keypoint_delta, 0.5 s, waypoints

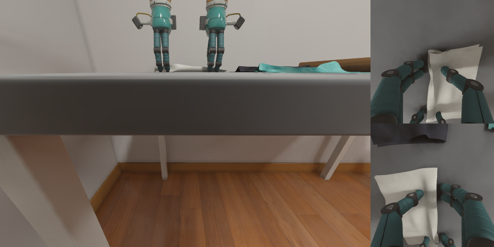R 89 -14 457, 0 100 3, 1 3 -100, 34, tips 0 -26 146, 12 25 147, -12 25 147. L -68 -15 454, 1 100 3, -1 -3 100, 34, tips 0 26 146, 12 -25 146, -12 -25 147. Base. Head 0 23. Camera 3, 0 39 92, 100 0 0

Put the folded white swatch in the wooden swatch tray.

R500501500500500485500499515t500508500i500492500m500492500 L500500500500501485500500515t500492500i500508500m500508500 B500500500
